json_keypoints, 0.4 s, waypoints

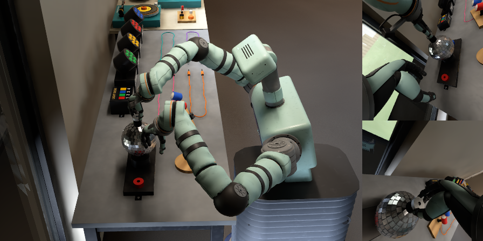R 578 -13 241, -2 0 -100, 56 -83 -1, 22, tips 11 22 104, 20 58 105, 4 56 105. L 510 187 254, 0 0 -100, -78 62 0, 44, tips 13 -11 104, 20 -67 106, 5 -68 105. Base. Camera 428 1316 1149, 0 -82 -57, -100 2 -1
{"right": {"points": [580.4, -12.7, 360.5, 566.4, 4.2, 240.7, 590.0, -30.6, 240.3], "thumb": [11.5, 22.1, 104.0], "index": [20.1, 57.6, 105.2], "middle": [4.1, 55.9, 104.8]}, "left": {"points": [509.5, 186.8, 373.5, 484.9, 206.6, 253.4, 535.1, 166.7, 253.7], "thumb": [12.7, -10.8, 104.5], "index": [20.4, -67.2, 105.6], "middle": [5.5, -67.8, 105.4]}, "base": [0.0, 0.0, 0.000]}

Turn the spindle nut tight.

{"right": {"points": [582.8, -11.9, 360.6, 561.3, 2.1, 241.0, 598.0, -27.4, 240.2], "thumb": [11.0, 18.9, 104.1], "index": [19.8, 60.6, 105.3], "middle": [4.0, 58.9, 105.0]}, "left": {"points": [510.0, 187.2, 373.2, 485.4, 206.9, 253.1, 535.6, 167.0, 253.3], "thumb": [12.6, -10.9, 104.5], "index": [20.4, -67.3, 105.6], "middle": [5.4, -68.1, 105.3]}, "base": [-0.1, 0.0, 0.000]}
